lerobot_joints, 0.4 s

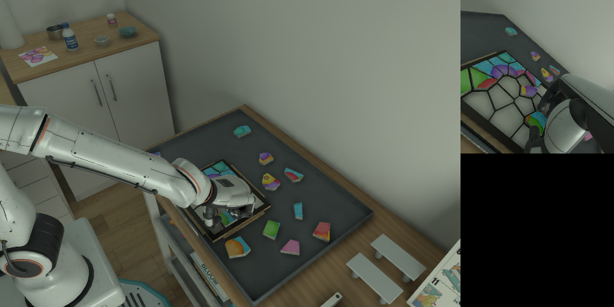R joints 27 -5 133 37 32 -78, 508 -122 23, 0 0 -100, 99 12 0, 23, tips 23 36 155, 24 97 157, 9 62 104, -14 57 93, -30 55 83. Torso joints 357. Base. Camera 194 -623 807, 41 61 -68, 82 -58 -3
{"j1.pos": 26.6, "j2.pos": -5.3, "j3.pos": 132.7, "j4.pos": 36.8, "j5.pos": 32.3, "j6.pos": -77.8, "grip.pos": 17, "thumb_x.pos": 23.4, "thumb_y.pos": 35.9, "thumb_z.pos": 155.0, "index_x.pos": 23.6, "index_y.pos": 97.4, "index_z.pos": 156.7, "middle_x.pos": 9.2, "middle_y.pos": 62.1, "middle_z.pos": 104.1, "ring_x.pos": -14.3, "ring_y.pos": 56.9, "ring_z.pos": 92.5, "little_x.pos": -30.4, "little_y.pos": 55.4, "little_z.pos": 83.2, "t1.pos": 357.2, "forward.pos": 0.0, "left.pos": 0.0, "turn_left.pos": 0.0}

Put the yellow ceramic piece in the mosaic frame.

{"j1.pos": 29.6, "j2.pos": -7.7, "j3.pos": 132.0, "j4.pos": 32.4, "j5.pos": 34.2, "j6.pos": -72.7, "grip.pos": 23, "thumb_x.pos": 22.4, "thumb_y.pos": 29.9, "thumb_z.pos": 158.1, "index_x.pos": 22.6, "index_y.pos": 103.4, "index_z.pos": 159.7, "middle_x.pos": 8.8, "middle_y.pos": 62.0, "middle_z.pos": 105.0, "ring_x.pos": -14.3, "ring_y.pos": 57.0, "ring_z.pos": 93.1, "little_x.pos": -30.0, "little_y.pos": 55.5, "little_z.pos": 83.5, "t1.pos": 357.1, "forward.pos": -0.1, "left.pos": 0.1, "turn_left.pos": 0.0}
